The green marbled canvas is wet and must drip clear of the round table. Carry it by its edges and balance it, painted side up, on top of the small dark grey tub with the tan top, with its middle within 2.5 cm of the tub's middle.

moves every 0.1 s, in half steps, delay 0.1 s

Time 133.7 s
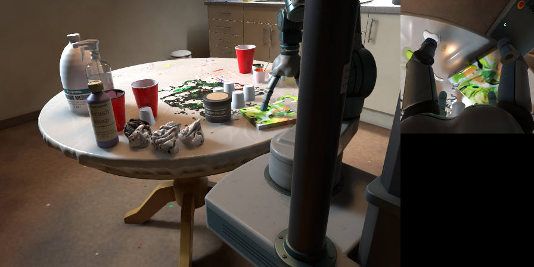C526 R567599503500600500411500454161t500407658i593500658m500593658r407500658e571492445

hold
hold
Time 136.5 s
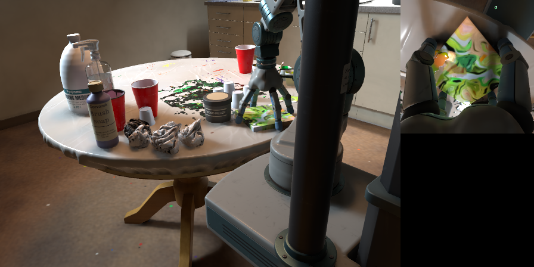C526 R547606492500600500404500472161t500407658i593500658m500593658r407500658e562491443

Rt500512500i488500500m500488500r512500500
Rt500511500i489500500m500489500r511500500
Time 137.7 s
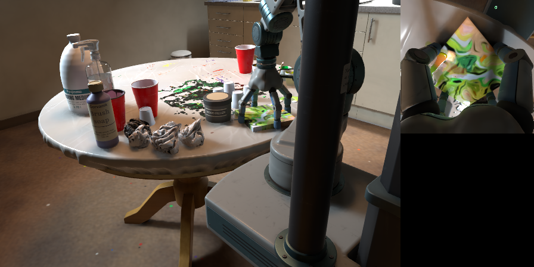C526 R547606492500600500404500472147t500418657i583500658m500583657r417500658e562491443

hold
hold
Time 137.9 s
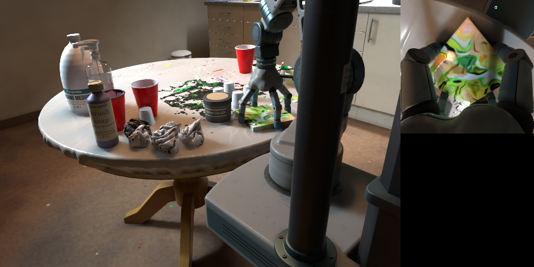C526 R547606492500600500404500472147t500418657i583500658m500583657r417500658e562491443

hold
R500494500
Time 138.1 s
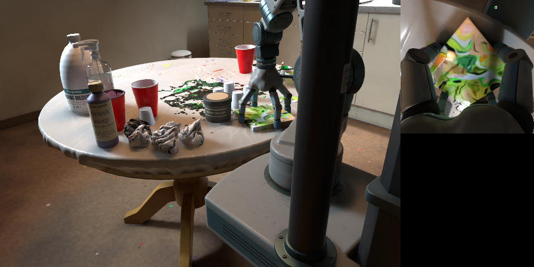C526 R547606492500600500404500472147t500418657i583500658m500583657r417500658e562491443

R500486500
R500466500
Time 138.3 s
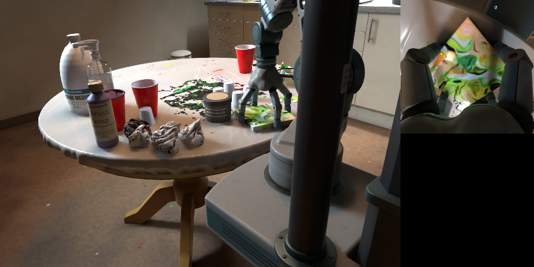C526 R547605492500600500404500472147t500418657i583500658m500583657r417500658e562490442

R500446500
R500426500
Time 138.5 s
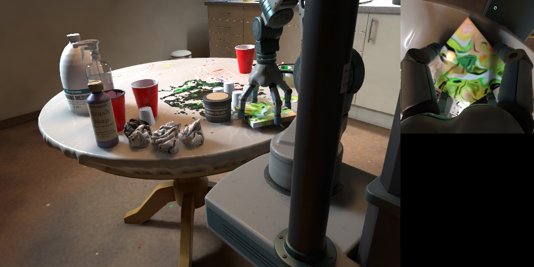C526 R547601492500600500404500472147t500418657i583500658m500583657r417500658e562490440

R498416500
R490418501
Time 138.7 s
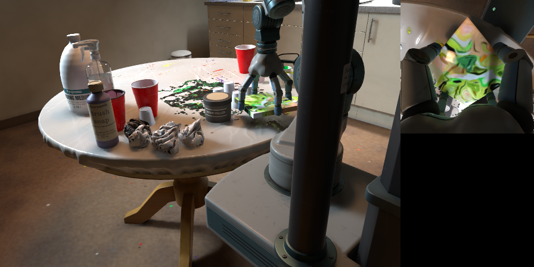C526 R547590492500600500404500472147t500418657i583500658m500583657r417500658e565488433

R480426504
R465446507
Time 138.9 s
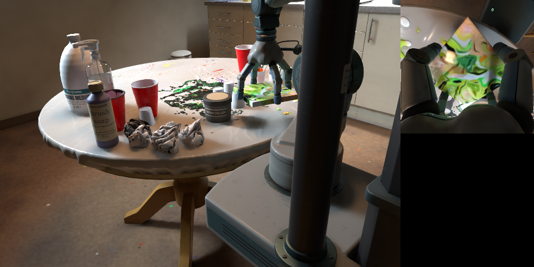C526 R546583493500600500404500472147t500418657i583500658m500583657r417500658e565488431

R453468508
R441486511
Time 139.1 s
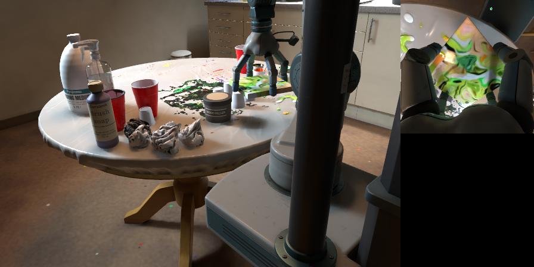C526 R540578494500600500404500472147t500418657i583500658m500583657r417500658e563488430

R429496512
R419500514
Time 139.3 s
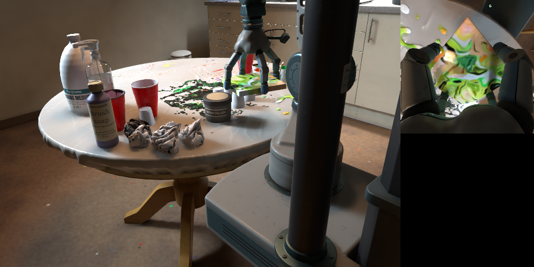C526 R533577495500600500404500472147t500418657i583500658m500583657r417500658e559488433

R415500515
R421500516
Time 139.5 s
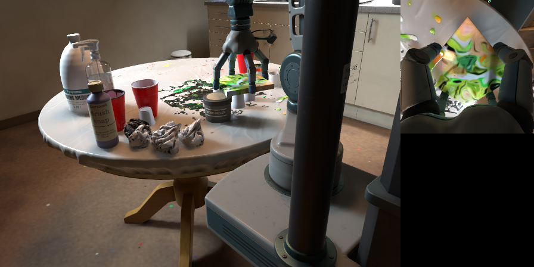C526 R523577497501600500404500472147t500418657i583500658m500583657r417500658e554488436

R431500513
R445506510
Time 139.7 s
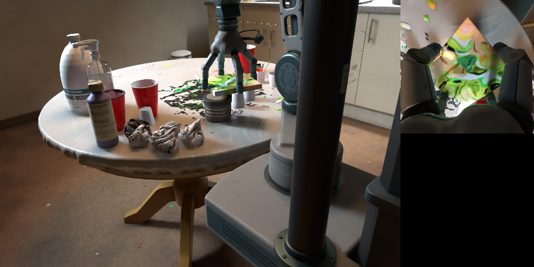C526 R516577498501600500404500472147t500418657i583500658m500583657r417500658e550489439

R457514507
R471516506
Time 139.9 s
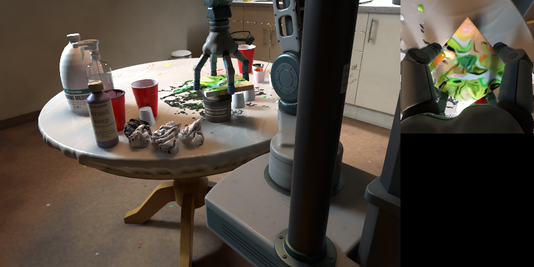C526 R511579499501600500404500472147t500418657i583500658m500583657r417500658e547489442

R482516503
R492510501
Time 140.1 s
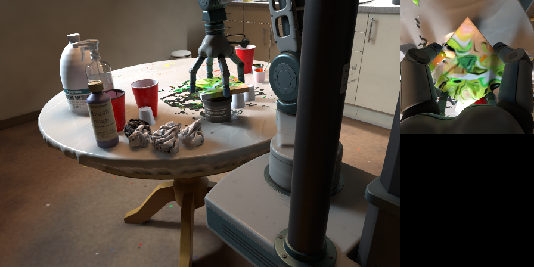C526 R509580499500600500404500472147t500418657i583500658m500583657r417500658e546490442

hold
hold
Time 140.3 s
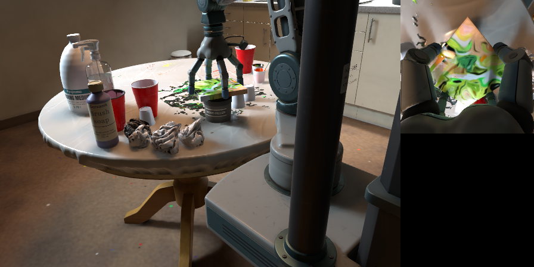C526 R508581499500600500404500472147t500418657i583500658m500583657r417500658e545490443

hold
hold
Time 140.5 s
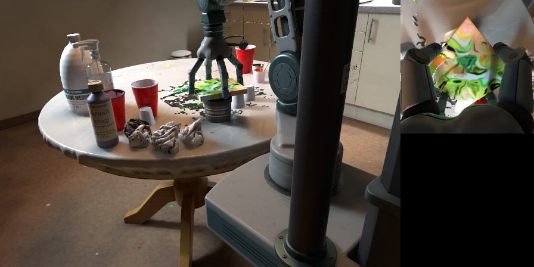C526 R508581499500600500404500472147t500418657i583500658m500583657r417500658e545490443

hold
hold
